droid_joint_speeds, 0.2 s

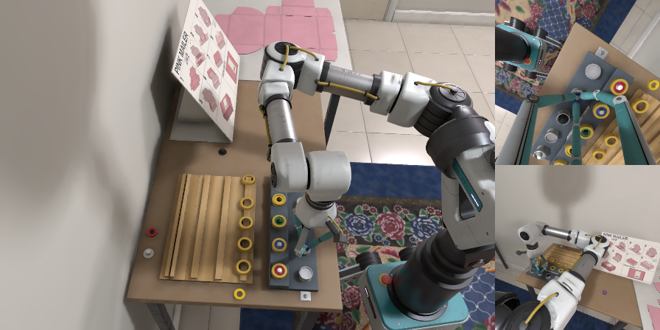R joints 110 30 -85 116 -83 95 -84, 437 -14 46, 0 0 -100, 99 -17 0, 13, tips 0 -10 197, 10 7 198, -14 5 199. Torso joints 163. Camera 651 394 907, -10 -61 -79, -99 14 2

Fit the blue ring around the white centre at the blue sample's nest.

[-0.01, 0.00, -0.01, 0.00, -0.02, -0.01, 0.00, 1.00, 0.000, 0.000, 0.000, 0.000, 0.000, 0.000, 0.000, 0.000, 0.000, 0.000]
